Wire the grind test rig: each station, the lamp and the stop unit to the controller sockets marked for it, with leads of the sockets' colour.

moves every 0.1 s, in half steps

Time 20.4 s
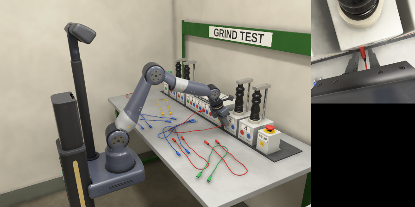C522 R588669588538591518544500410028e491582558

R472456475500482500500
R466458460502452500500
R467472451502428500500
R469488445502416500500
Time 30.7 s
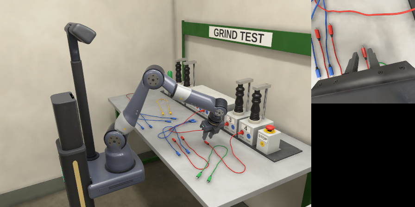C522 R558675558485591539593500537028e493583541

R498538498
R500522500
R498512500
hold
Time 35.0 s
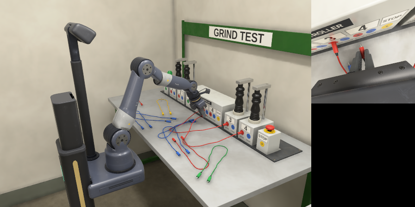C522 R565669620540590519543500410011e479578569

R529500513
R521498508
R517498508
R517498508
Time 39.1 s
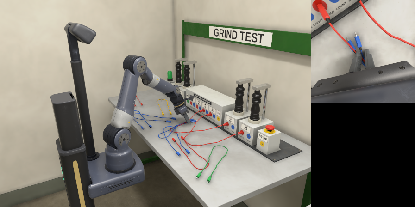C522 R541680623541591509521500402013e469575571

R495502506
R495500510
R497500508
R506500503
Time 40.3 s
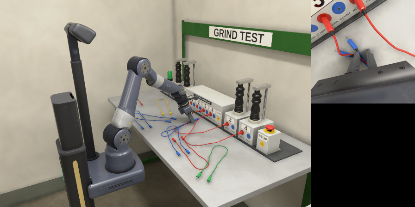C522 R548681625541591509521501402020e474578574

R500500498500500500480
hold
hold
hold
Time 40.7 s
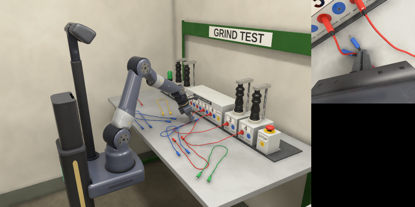C522 R548681625541591510521501402002e474578574

hold
hold
hold
hold
R500500498500500500518
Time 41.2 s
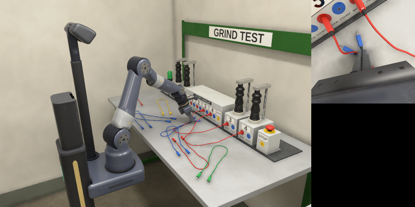C522 R548681625541591510521501402002e474578574

hold
hold
hold
R500490500
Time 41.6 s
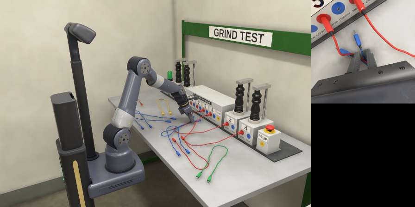C522 R548681625541591509521501402020e474578574

R500474500
R506458501500500500504
R516448502
R522450502500500500505
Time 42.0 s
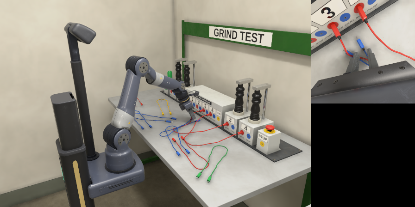C522 R550673625541591509521500402024e472576572

R524458504
R518472504
R508488501
R502496498
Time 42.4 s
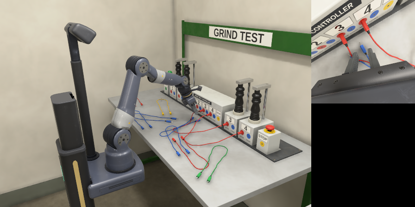C522 R553667626541591509521500402028e472576571

hold
hold
R506518503500486498500
R510538505500472498500
R510546505500468498500
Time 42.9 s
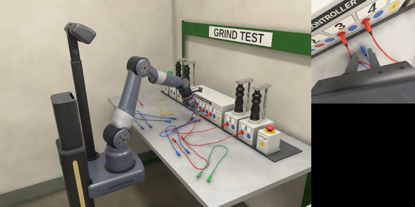C522 R555671627540591513531500405028e474577572

R506542503500472498500
R502536500500482500500
R500530498
R498520500
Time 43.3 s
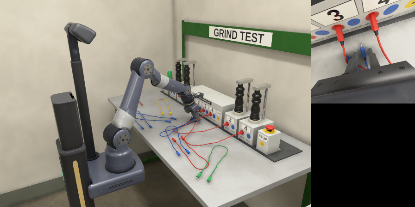C522 R556678627538590518544500410028e478579573

R498512500
hold
hold
R500498498500500500472
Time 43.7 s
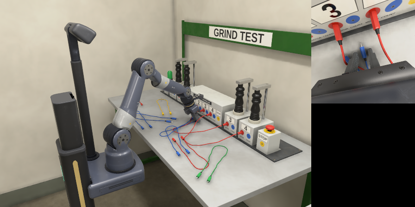C522 R556681628538590518544500410028e479580574

hold
hold
R498498498
hold
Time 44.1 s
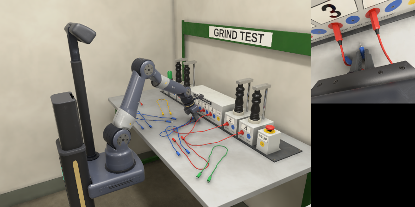C522 R556681627538591518544500410011e479580574

hold
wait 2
R500478498
R500454496
R508432481
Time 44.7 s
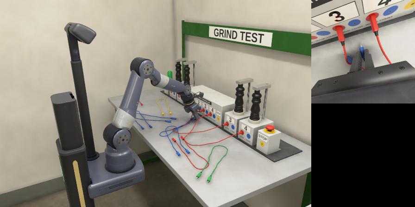C522 R556676627538590518544500410011e477578572

R516424459
R529440430
R539466407500500502500
R544484398
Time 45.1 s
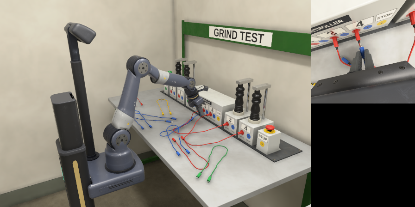C522 R560665616538591519544500410011e474575564

R544488396
R545490394500502500500
R542492396
R542492398
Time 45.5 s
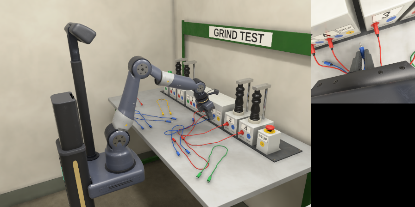C522 R570662594537591519544500410011e476574556

R546496402498500502500
R554514419
R558532441
R547538472
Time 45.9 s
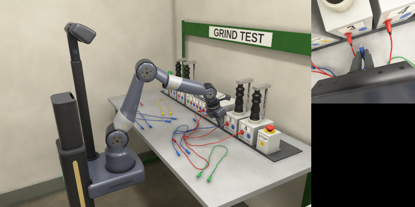C522 R582665574536591518544500410011e485578551

R530530497
R516516504
hold
hold
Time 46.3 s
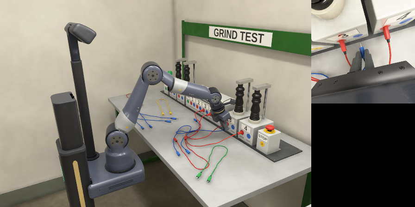C522 R587670573537591518544500410011e490581552

R498498500
hold
hold
R508500505
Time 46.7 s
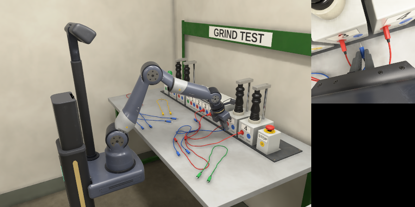C522 R587670573537591518544500410011e490581552

R517500510
R519500510
R517498510
R515498508
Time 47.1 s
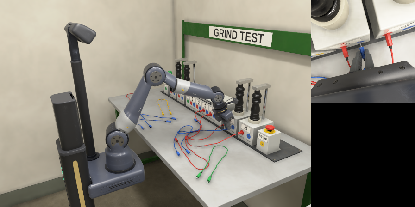C522 R591670576537591518543500410011e493583553

R515498508
R515498508
R517500510
R519500510
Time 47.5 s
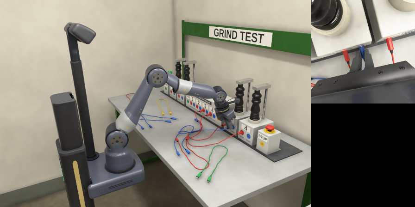C522 R594670577536592517543500410011e495585554

R521500510
R517498508502500498500
R515498508
R510498505
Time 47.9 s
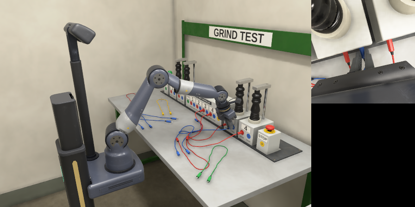C522 R594670577534593517543501410011e497586554

R502498500
hold
R502498500
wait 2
R500498500500500500500
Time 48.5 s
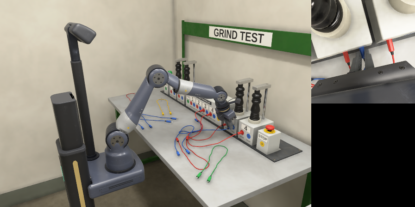C522 R594670577535592518543501410011e496585554

hold
hold
hold
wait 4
R498498498500500500517
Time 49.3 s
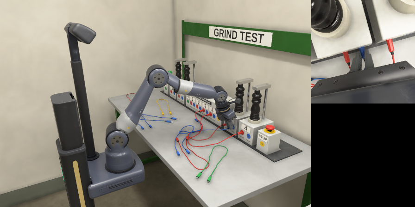C522 R594670577535592517543501410012e496585554

hold
hold
hold
R496494500
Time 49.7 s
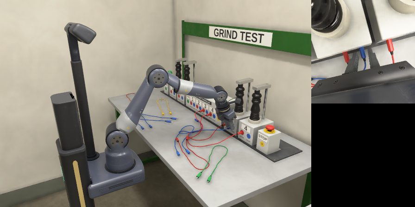C522 R594670577535592517543501410028e496585554

R488478499500500496500
R476460502500494496500
R453450524500472498500
R435454552502448500500
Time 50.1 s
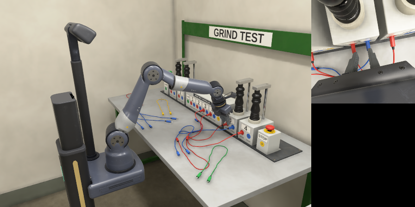C522 R587661581534591523556500417028e490581553

R426472577502432500500
R429494594502424498500
R430504604502420498500
R432506602502420500500
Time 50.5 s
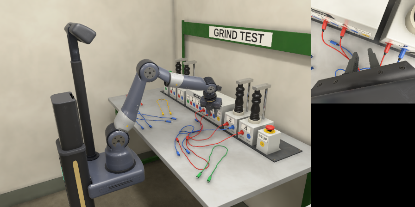C522 R572660601517591538592500460028e485578556

R430506604502420500500
R432506602504420500500
R434510598504424500500
R443516587504432500500
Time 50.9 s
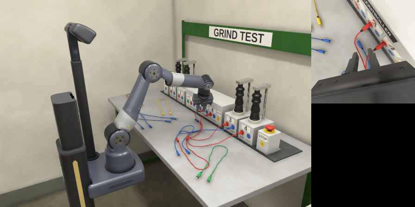C522 R558662623493590542599500516028e488582564

R466524557502454500500
R487528529502474500500
R495518512
hold
